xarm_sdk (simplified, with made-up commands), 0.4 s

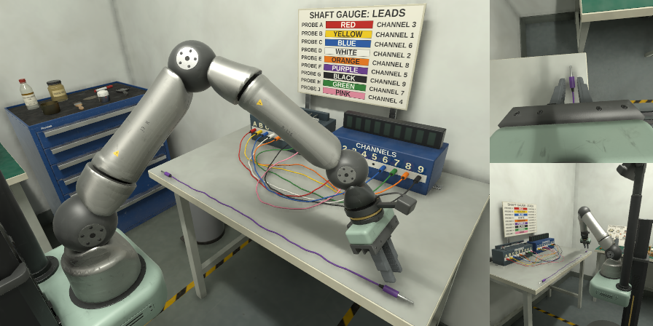R 419 -474 61, 1 -50 -87, -100 -2 0, 22. Base. Camera -68 -597 557, 60 64 -47, 70 -71 -7
arm.set_servo_cartesian([418.7, -474.5, 61.3, -179.7, -29.9, -89.2])
arm.set_gripper_position(173)
base.move(0.0, 0.0, 0.0)

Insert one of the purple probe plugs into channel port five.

arm.set_servo_cartesian([418.9, -474.4, 41.5, -179.7, -29.9, -89.2])
base.move(0.2, 0.0, 0.0)
